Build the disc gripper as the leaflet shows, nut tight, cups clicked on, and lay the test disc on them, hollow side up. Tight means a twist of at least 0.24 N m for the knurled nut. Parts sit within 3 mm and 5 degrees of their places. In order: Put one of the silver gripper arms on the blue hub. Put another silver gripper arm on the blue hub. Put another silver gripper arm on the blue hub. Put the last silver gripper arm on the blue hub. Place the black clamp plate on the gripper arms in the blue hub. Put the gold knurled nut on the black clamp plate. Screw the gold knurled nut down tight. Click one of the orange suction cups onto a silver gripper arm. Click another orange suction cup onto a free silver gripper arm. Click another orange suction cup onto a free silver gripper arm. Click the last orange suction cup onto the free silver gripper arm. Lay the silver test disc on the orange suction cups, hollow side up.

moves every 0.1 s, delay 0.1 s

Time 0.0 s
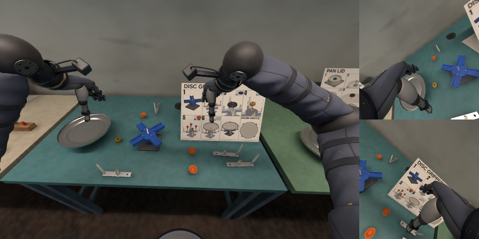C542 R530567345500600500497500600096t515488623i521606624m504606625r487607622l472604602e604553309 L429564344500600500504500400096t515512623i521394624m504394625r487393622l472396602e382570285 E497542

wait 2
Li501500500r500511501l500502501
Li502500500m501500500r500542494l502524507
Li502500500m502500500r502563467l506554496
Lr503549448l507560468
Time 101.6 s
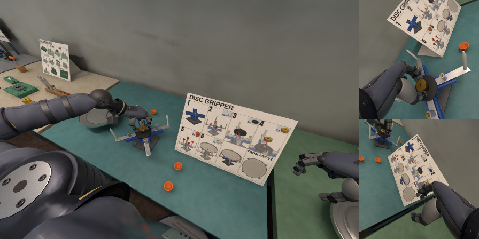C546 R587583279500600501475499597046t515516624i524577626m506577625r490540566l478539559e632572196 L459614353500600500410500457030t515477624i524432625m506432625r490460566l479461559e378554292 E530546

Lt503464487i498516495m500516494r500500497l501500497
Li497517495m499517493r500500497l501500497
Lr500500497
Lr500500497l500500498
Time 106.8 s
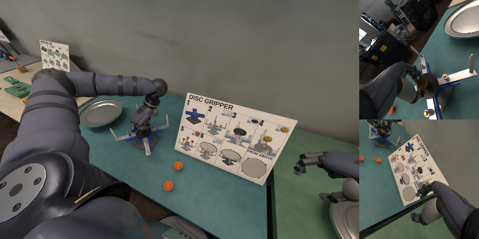C546 R587583279500600501475499597046t515516624i524577626m506577625r490540566l478539559e632572197 L459614352500600498586500552024t513472624i524430625m506436624r490457556l478458551e412547337 E530546

L497500505
Li497523493m500509496
Lt508473489i497522492
hold
Lt510473489
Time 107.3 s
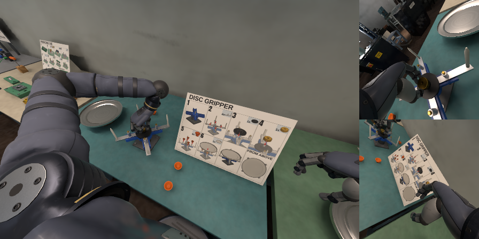C546 R587582279500600501475499597046t515516624i524577626m506577625r490540566l478539559e632572197 L459614352500600498590501544021t509470623i523431625m505438624r490457556l478458551e413547338 E530546

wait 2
Lt505486496i499512497m500504498
Lt499500500i500501500m500499500
Lt500501500i500499500m500498500
Lt500502500i500498500m500497500
L498500505501500500500t501503500i500497500m500497500
Lt503509500i500492500m501491500r500501502l500501501
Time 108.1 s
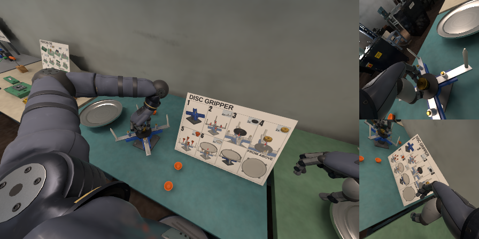C546 R587582279500600501475499597046t515516624i524577626m506577625r490540566l478539559e632572197 L459614352500600499590500544027t508473623i523428625m505434624r490457556l478458551e413547337 E530546

Lt506512501i500492500m502489500r500503503l501503503
Lt506510501i501496500m502489500r500502506l500501504
Lt504504501i501501500m501495501r500501504l500501503
Lt502500500m500500501l501501505
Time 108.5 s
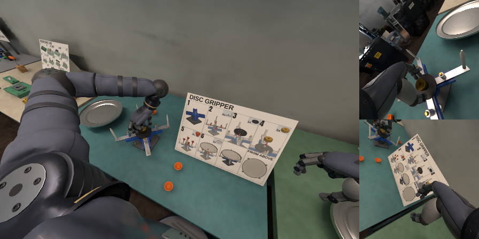C546 R587583279500600501475500597046t515516624i524577626m506577625r490540566l478539559e632572196 L459614353500600499590500544049t514485624i524421625m507421625r490460561l478460555e413547337 E530546

L500500499500488500500r500500502
L500500500500466500500r500500502l501500504
L500500500500451500500r500500502l500500502e494502496
L500500500500447500500r500500502
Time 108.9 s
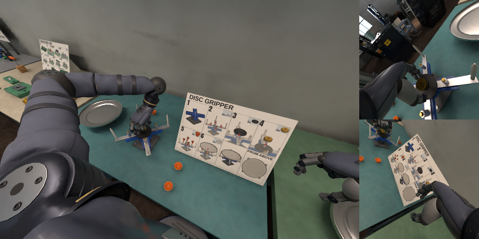C546 R587583279500600501475499597046t515516624i524577626m506577625r490540566l478539559e632572196 L459614353500600500570500571047t515484624i524422625m506422625r490460564l479461559e412548337 E530546

L499500500500447500500r500500502
L499500500500447500500
L499499500500459500500
L499500500500481500500
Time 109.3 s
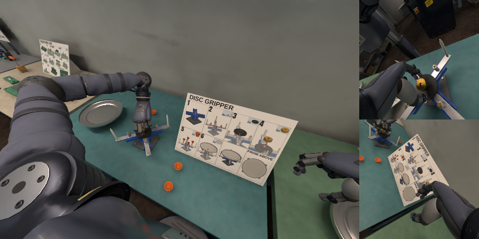C546 R587583279500600501475499597046t515516624i524577626m506577625r490540566l478539559e632572196 L459615353500600499498501600047t515484624i524422625m506422626r490460566l479461560e405550332 E530546

L500500501t500496500i500505500m500505500
hold
L500500500500500499500t500496500i500505500m500505500
Lt500496500i500505500m500505500
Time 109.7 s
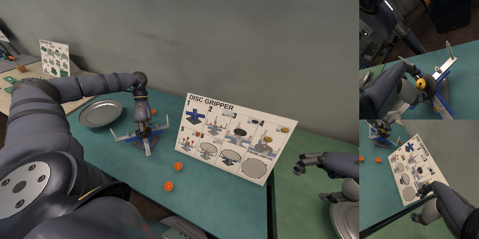C546 R587583279500600500475500597046t515516624i524577626m506577625r490540566l478539559e632572196 L459615353500600499489501599038t515480624i524427625m506427626r490460566l479461560e402550329 E530546

Li500505500m500505500
Lt500497500i500505500m500506500
Lt500497501i500501500m500501500
Lt500499500
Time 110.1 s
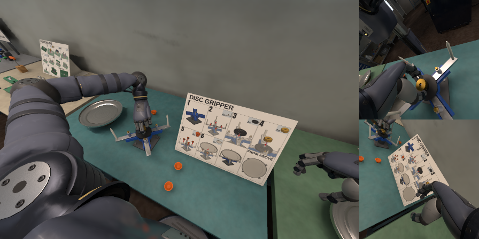C546 R587583279500600501475499597046t515516624i524577626m506577625r490540566l478539559e632572196 L459615353500600499489501599032t515478624i524431626m506431626r490460566l479461560e403550329 E530546

Lt501488497i499508498m500507497r500500499l500500499
Lt502476492i498515496m499514494r500500497l501500497
Lt503467488i497520494m499519492
Lr500500497l501499497
Lt504468488m500518493r500500497l501500497
Lr500500497l500500498
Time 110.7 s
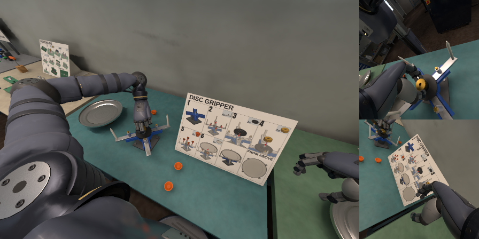C546 R587583279500600501475499597046t515516624i524577626m506577625r490540566l478539559e632572196 L459615353500600499489501599027t514475624i524432625m506433625r490460563l479461556e403550329 E530546

Lr500500497l500500498
Lt504471490i498517495m499517494r500499497l500500498
Lt505468488i498519494m499518493l500499498
L500499500500511500500r500499498l500499498e507496505
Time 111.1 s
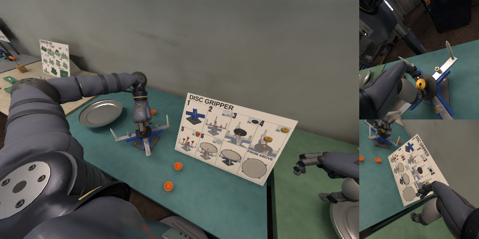C546 R587583279500600501475499597046t515516624i524577626m506577625r490540566l478539559e632572196 L459615353500600499489501599027t514475624i524432626m507432625r490460559l479461553e403550329 E530546

L500500501501532500500
L500500501500535500500r499499499l500499499
L499500501500519501500
Lt495468488i496521493m500515493r499499499l500499499
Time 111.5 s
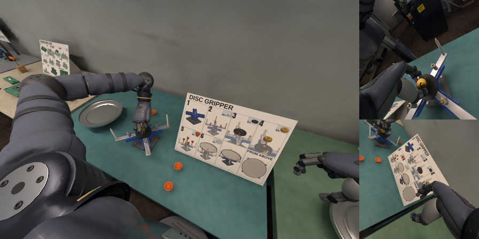C546 R587583279500600501475499597046t515516624i524577626m506577625r490540566l478539559e632572196 L459615353501600499523500597026t522474624i525432626m506435625r490459557l479459552e407549333 E530546

hold
Lt493468488r500498499
hold
Lt492468488i498521493
hold
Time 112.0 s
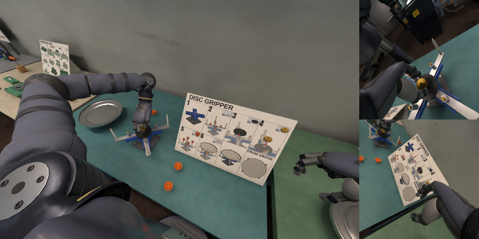C546 R587583279500600501475499597046t515516624i524577626m506577625r490540566l478539559e632572196 L459615353500600500526500596026t521474624i524432626m505435625r490457556l478458551e408549334 E530546

Lt491468487
L498500502500506500500
L498500502500516500500
L498500501500517500500t492469487
hold
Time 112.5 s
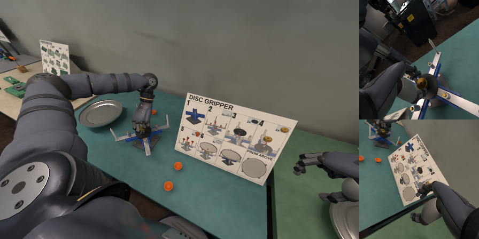C546 R587583279500600501475499597046t515516624i524577626m506577625r490540566l478539559e632572196 L459615353500600499539500592026t520474624i524431626m505435625r490457556l478458551e409549335 E530546

L497500502500504500500
Lt490469488m501514494
hold
L497500501501502501500
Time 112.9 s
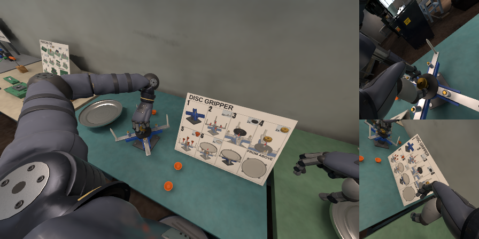C546 R587583279500600501475499597046t515516624i524577626m506577625r490540566l478539559e632572196 L459615353501600499542500591026t520474624i524430626m505435625r490457556l478458551e409549335 E530546

hold
hold
L496500503t503474490
Lt506491498i498511498m500506498
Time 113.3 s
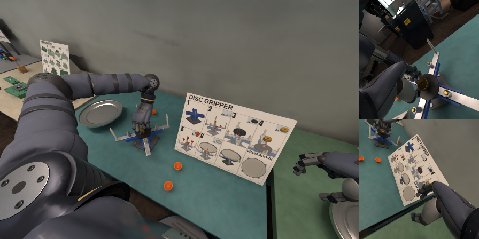C546 R587583279500600501475499597046t515516624i524577626m506577625r490540566l478539559e632572197 L459615353500600499543500590016t502466621i525432626m506437625r490457556l478458551e409549335 E530546

Lt504504501i500499500m500499500
Lt504505501i500498500m500498500
Lt504506502i500497500m500496500
Lt503505501i500497500m500497500
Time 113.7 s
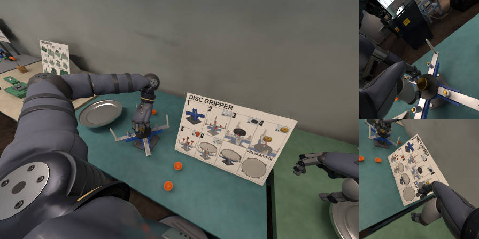C546 R587583279500600501475499597046t515516624i524577626m506577625r490540566l478539559e632572196 L459614353500600500543500590024t504471622i525429626m505434626r490457556l478458551e409549335 E530546

Lt504509501i500494499m500493499r500501502l500501501
Lt507509501i499496499m501493499r500504504l501502505
Lt507506501i499500499m501494499r500501505l500501504
Lt505502501m501498500r500501503l501502504
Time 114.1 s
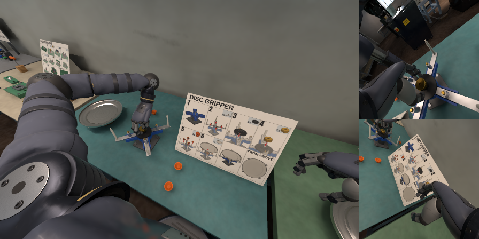C546 R587583279500600501475500597046t515516624i524577626m506577625r490540566l478539559e632572196 L459615353500600500543500590041t511480623i524424625m506426625r490459559l478460554e410549335 E530546

Lm500501500r500499504l501501504
L500497499t502499501l501500504
L500494499r500499503e501494500
L500488500r500500502e499493499
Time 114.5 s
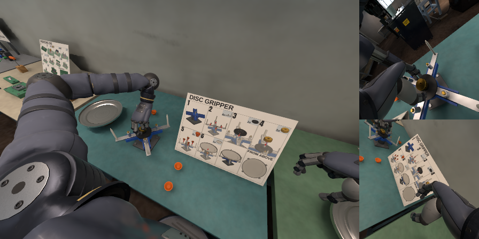C546 R587583279500600501475500597046t515516624i524577626m506577625r490540566l478539559e632572196 L459613353500600500543500590040t515481624i524426625m506425625r490459564l479461559e409548335 E530546

L500481500l500500501
L501477505500494500500r500501501
L502474515500485500500r500501501
L502479524500475500500t500503500i500497501m500497501
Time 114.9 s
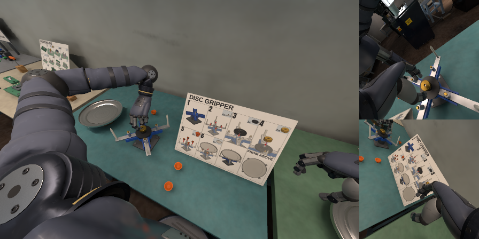C546 R587583279500600501475499597046t515516624i524577626m506577625r490540566l478539559e632572196 L459603356500600500534500594040t515480625i524426625m506426625r490459566l479461560e409545334 E530546

L502489530499468500500
L502496532500465500500i500498500
L502501531500464500500e504500503
L501503529500463500500e501498500
